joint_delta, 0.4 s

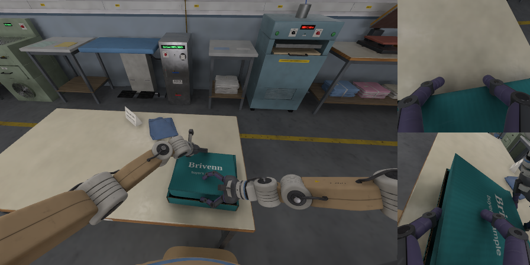R joints 59 33 -109 100 0 -11 122, 357 -4 104, 26 79 -56, 93 -5 36, 61, tips 0 -43 146, 0 35 146. L joints 40 -2 -43 51 -16 -44 142, 574 40 62, 57 -26 -78, -19 -97 18, 63, tips 0 40 146, 0 -40 147. Torso joints 606. Base. Camera 97 4 677, 70 4 -71, 6 -100 0

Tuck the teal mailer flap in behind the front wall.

R486495497491521491472485t500506500i500497500 L498501499502501500501499t500501501i500502500 B500500500
